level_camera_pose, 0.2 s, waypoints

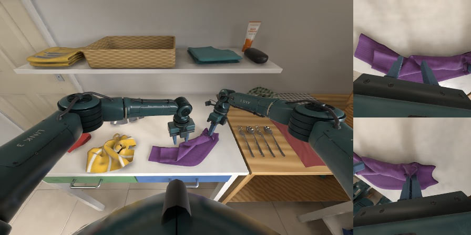R 180 513 432, -24 94 -24, 66 34 67, 3. L 19 500 371, -1 100 1, 97 0 26, 46. Base. Head 0 43. Camera 1367, 0 68 73, 100 0 0
R545628358476594476566534567003 L505625343499600501597500526046 B500500500 E500500

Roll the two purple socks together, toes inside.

R545628358476594475566534567000 L505629342499600501597500523046 E501499
